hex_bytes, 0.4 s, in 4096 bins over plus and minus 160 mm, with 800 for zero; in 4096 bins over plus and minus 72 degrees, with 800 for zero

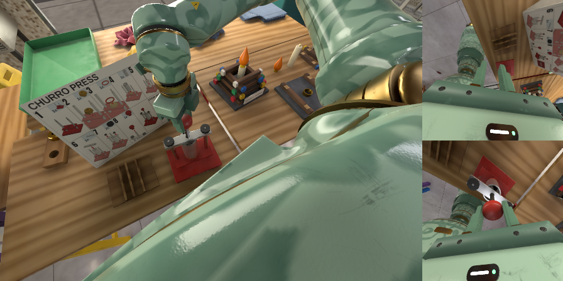R -73 345 242, 0 100 1, 33 -1 94, 40. L -399 276 46, 23 97 8, 4 -9 99, 26. Base. Head -39 62. Camera 613, 0 88 47, 100 0 0

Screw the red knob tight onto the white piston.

7FF7FE805800807CFEB9D60798D98775C66D754C28800800800800800
